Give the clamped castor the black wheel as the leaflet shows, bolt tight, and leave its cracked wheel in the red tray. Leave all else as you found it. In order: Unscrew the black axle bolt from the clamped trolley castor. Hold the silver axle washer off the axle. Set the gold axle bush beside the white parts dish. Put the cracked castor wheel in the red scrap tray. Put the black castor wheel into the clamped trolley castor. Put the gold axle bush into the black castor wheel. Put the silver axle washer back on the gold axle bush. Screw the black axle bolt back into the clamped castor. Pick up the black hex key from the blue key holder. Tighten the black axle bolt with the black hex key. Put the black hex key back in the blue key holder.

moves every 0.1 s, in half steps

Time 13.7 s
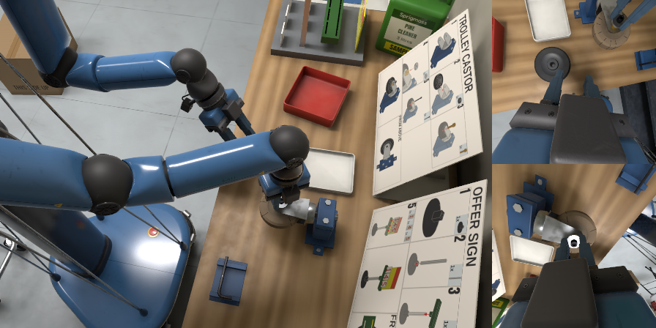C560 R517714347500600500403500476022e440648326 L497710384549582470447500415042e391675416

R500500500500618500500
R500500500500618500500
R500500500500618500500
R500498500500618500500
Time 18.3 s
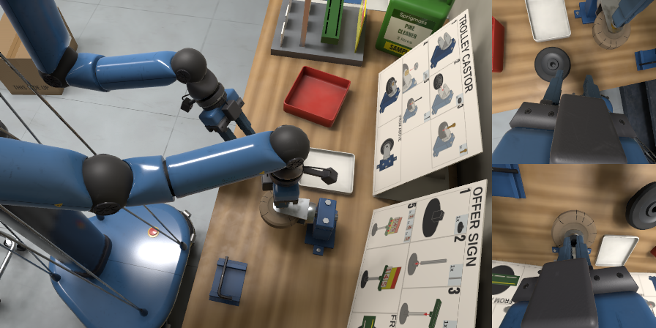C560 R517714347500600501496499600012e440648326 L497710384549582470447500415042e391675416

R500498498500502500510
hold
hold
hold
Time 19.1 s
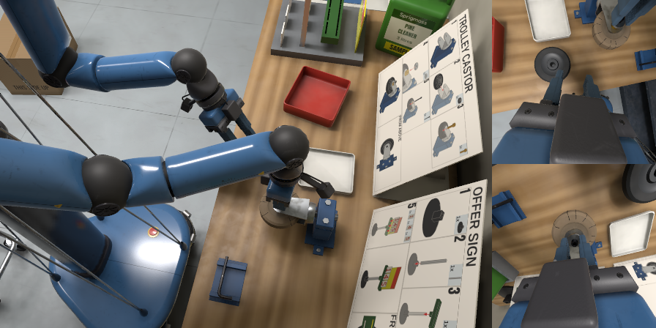C560 R517714347500600501542499591022e440649325 L497710384549582470447500415042e391675416

R500500500500618500500
R500500500500620500500
R500500500500618500500
R500498500500618502500
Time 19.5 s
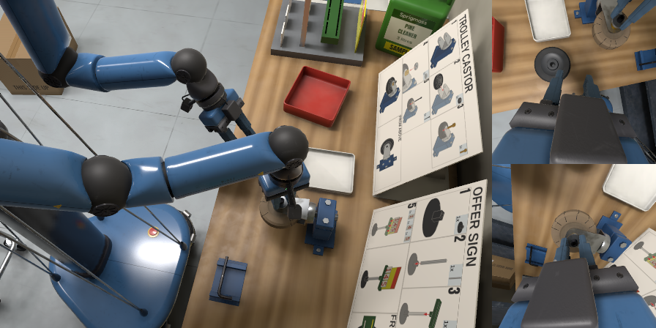C560 R517714346500600501597499523022e440649325 L497710384549582470447500415042e391675416

R500498500500618502500
R500498500498618500500
R498500500498618500500
R498500500500618500500
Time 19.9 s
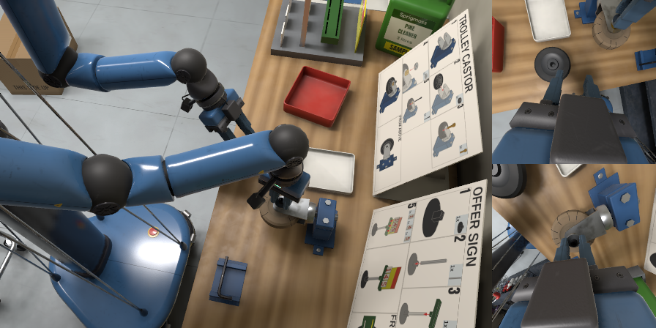C560 R517714347500600500579500438022e440649326 L497710384549582470447500415042e391675416

R500500500500618500500
R500500500500618500500
R500498500500618500500
R500500500500618500500
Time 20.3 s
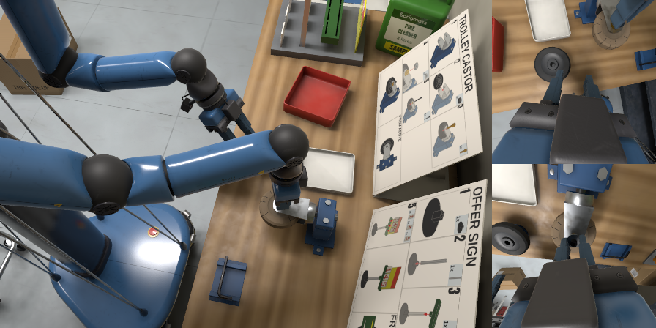C560 R517713347500600500501500400022e440649326 L497710384549582470447500415042e391675416

R500500500500618500500
R498500500500618500500
R500498500500618500500
R500498500500618500500
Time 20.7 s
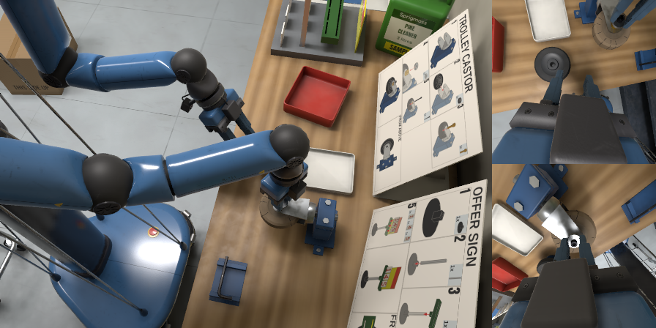C560 R517713347500600500423499437022e441648326 L497710384549582470447500415042e391675416

R500498500500618500500
R498500500500618500500
R500500500500618500500
R500500500500618500500
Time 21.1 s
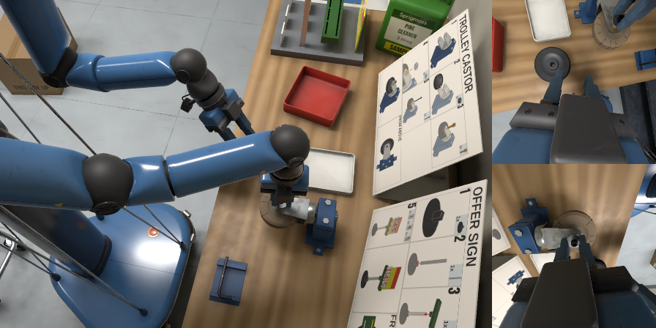C560 R517713347499600500402499521022e441648326 L497710384549582470447500415042e391675416

R500500500500618500500
R500500498500618500500
R500498498500610500500
R498498500500570500500
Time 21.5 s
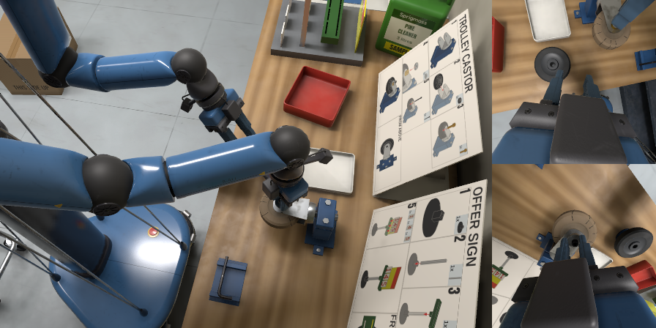C560 R517713346500600501449499586022e441648325 L497710384549582470447500415042e391675416

hold
hold
R500500500
R500500500498500500478
hold
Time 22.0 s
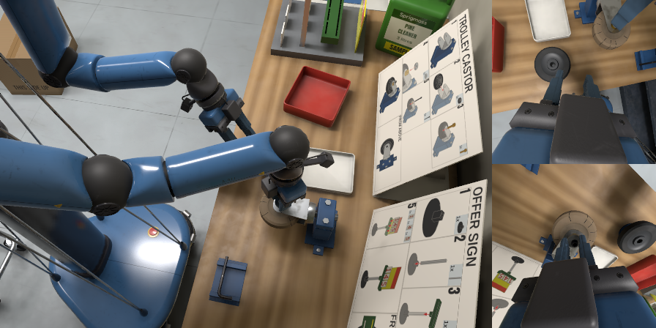C560 R517714346499600500453500588022e440649326 L497710384549582470447500415042e391675416

hold
hold
hold
hold
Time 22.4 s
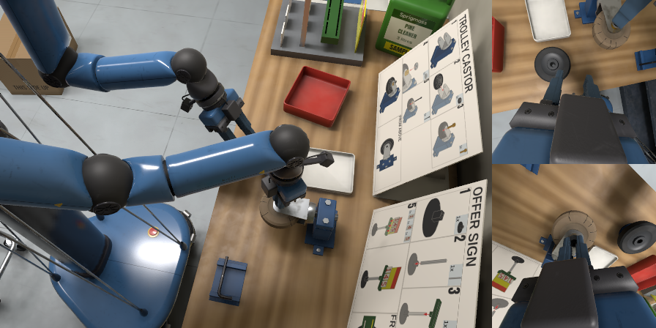C560 R517714347499600500453500588012e441648326 L497710384549582470447500415042e391675416

R500500500502492500500
R500500500502450500500
R500500500500406500500
R500500500500386500500
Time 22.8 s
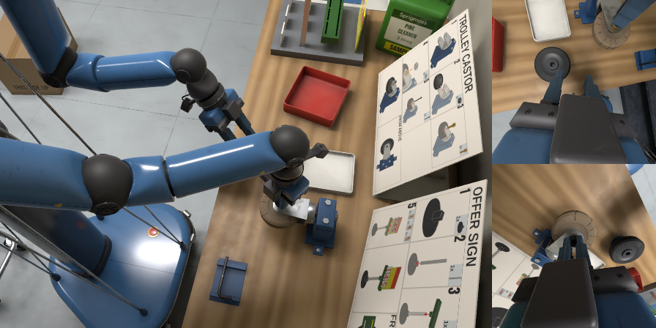C560 R517714347499600500424499565012e441648326 L497710384549582470447500415042e391675416

R500500500500382500500
R500498500500382500500
R500498500500382500500
R500498500502382500500
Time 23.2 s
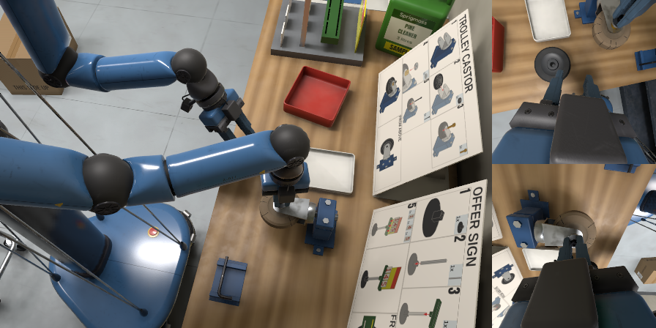C560 R517713347499600500402499482012e441648326 L497710384549582470447500415042e391675416

R500498500502382500500
R500498500500382500500
R500498500500382498500
R500498500500382500500
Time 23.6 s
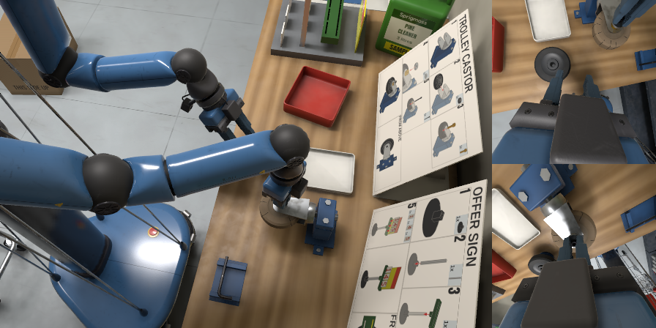C560 R517713347500600500453500412012e440649326 L497710384549582470447500415042e391675416

R500498498500382500500
R498498498500380500500
R498498498500382500500
R498498498500382500500
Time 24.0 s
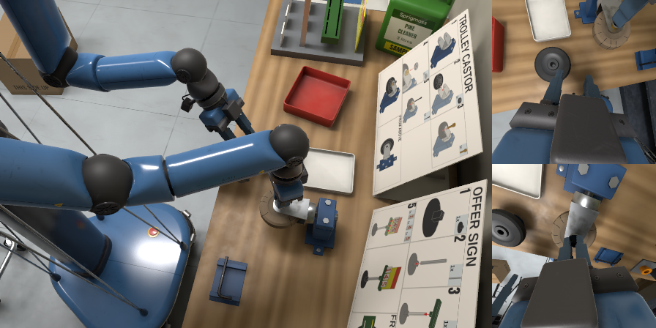C560 R517713347500600500540500408012e440649326 L497710384549582470447500415042e391675416

R500498498500382500500
R500498498500382500500
R500498498500382500500
R500498498500382500500
